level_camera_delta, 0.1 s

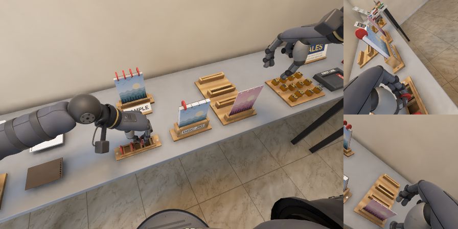R 287 283 371, 0 100 1, -36 0 93, 40, tips 15 19 125, 24 75 126, 6 74 125, -10 40 66, -21 39 60. L -105 504 274, 0 100 1, -94 0 -35, 0, tips 15 -40 123, 23 -54 125, 6 -54 124, -10 -40 63, -21 -39 56. Base. Camera 555, 0 80 60, 100 0 0

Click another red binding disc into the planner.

R500500500500500500499t500500500i500500500m500500500r500500500l500500500 L504458501500500500500t503477489i498511495m499511494r500500498l500500498 B500500500
